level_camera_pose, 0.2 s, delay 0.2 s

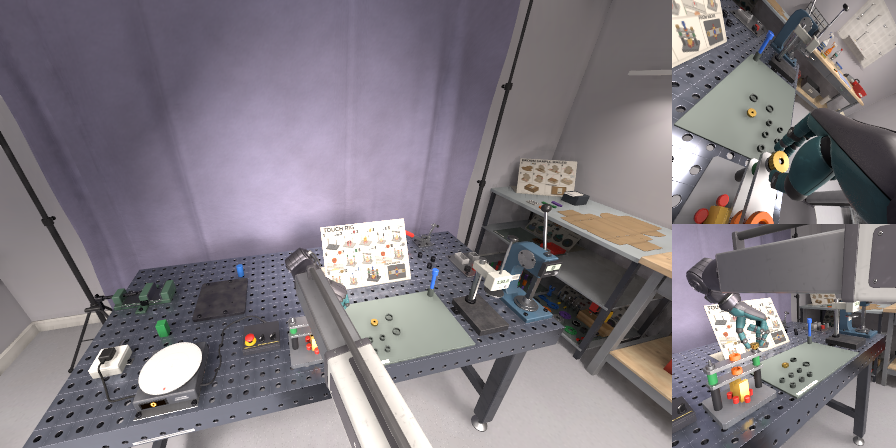R -2 698 687, 0 100 -7, 100 0 2, 25, tips 13 24 122, 24 63 123, 6 65 123, -8 29 64, -17 31 56. Base. Camera 1720, 0 47 88, 100 0 0
R499674422500600493600500502025t500500500i500500500m500500500r500500500l500500500 B500500500

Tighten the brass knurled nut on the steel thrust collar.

R499674422505600494563501578030t500497499i500504500m500504500r500500499l500500501
